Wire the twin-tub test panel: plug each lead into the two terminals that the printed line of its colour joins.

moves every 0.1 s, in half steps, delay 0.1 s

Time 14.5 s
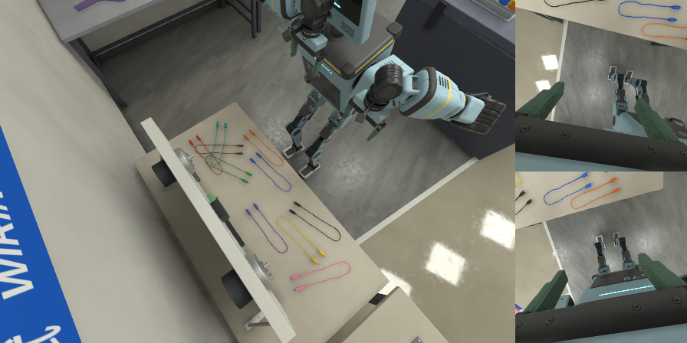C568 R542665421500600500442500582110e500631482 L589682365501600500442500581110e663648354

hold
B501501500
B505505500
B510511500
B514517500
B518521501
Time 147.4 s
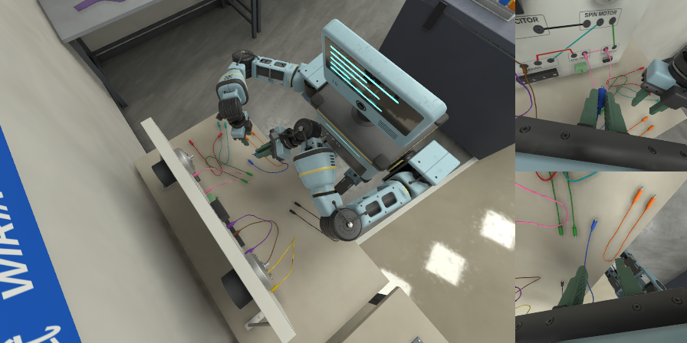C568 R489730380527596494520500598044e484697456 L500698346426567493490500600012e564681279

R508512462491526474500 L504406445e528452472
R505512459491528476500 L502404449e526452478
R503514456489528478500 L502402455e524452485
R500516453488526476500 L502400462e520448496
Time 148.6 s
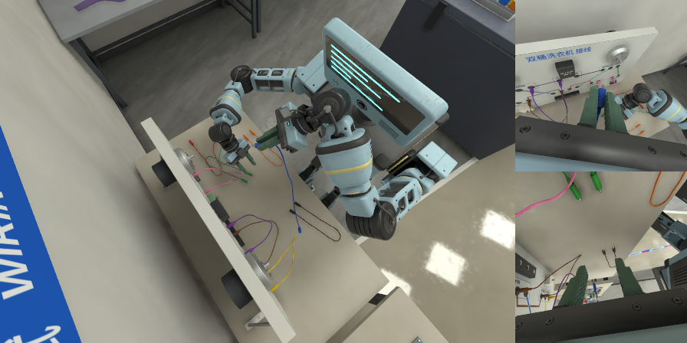C568 R492744349552574459562500579044e483710446 L501644327427567492489500599012e574652279

R525538458 L500492500
R528534464e497514474
R525526474
R517514483
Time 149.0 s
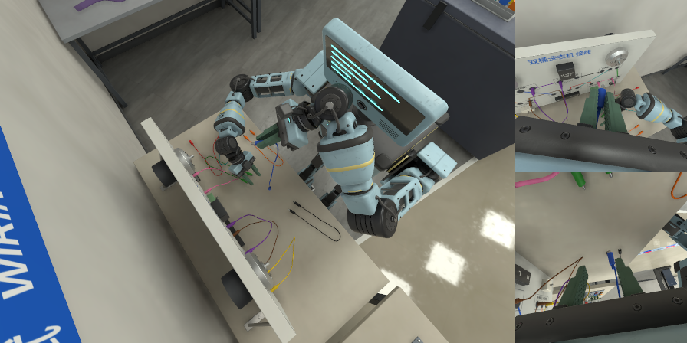C568 R498753340552575459562500579044e483715438 L501642327426567492489500599012e574651280

R506506492
hold
R500500500
hold
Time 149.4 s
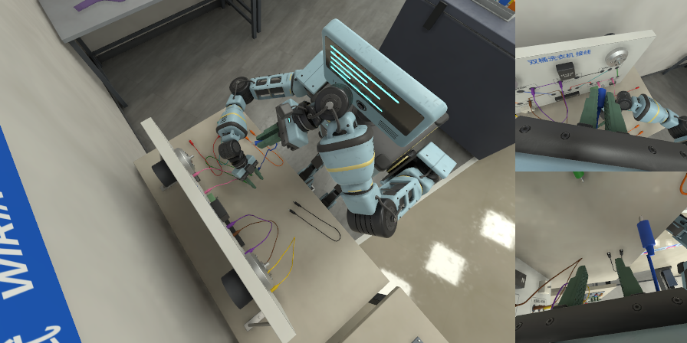C568 R500755338552575459562500579044e483716436 L501642327426567492489500599012e574651280

hold
hold
hold
hold
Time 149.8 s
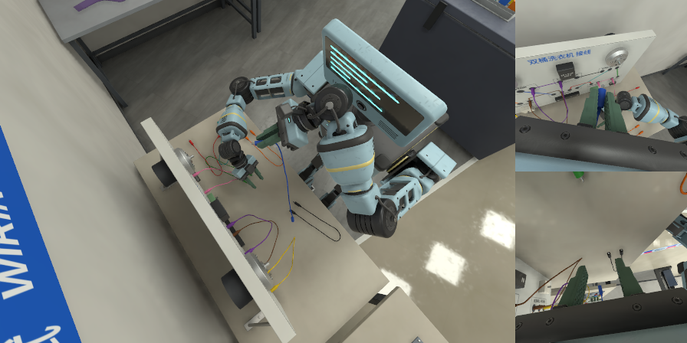C568 R500755338552575459562500579044e483716436 L501642327426567492489500599012e574651280

hold
hold
hold
hold
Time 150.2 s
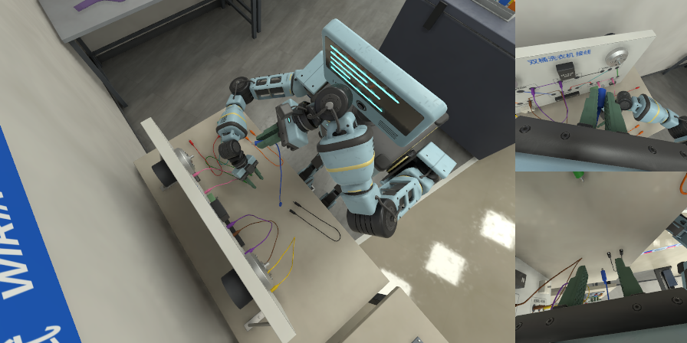C568 R500755338552575459562500579044e483716436 L501642327426567492489500599012e574651280

hold
hold
hold
hold
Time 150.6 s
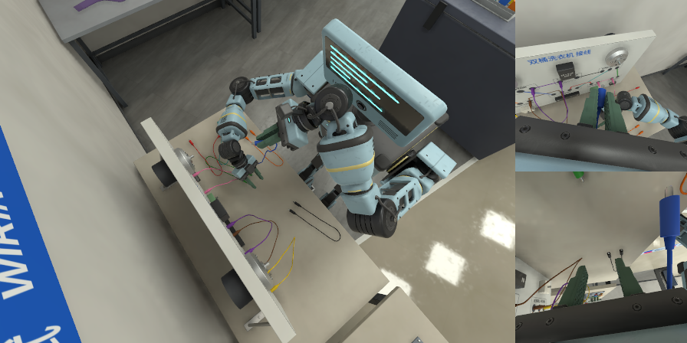C568 R500755338552575459562500579044e483716436 L501642327426567492489500599012e574651280

hold
hold
hold
hold
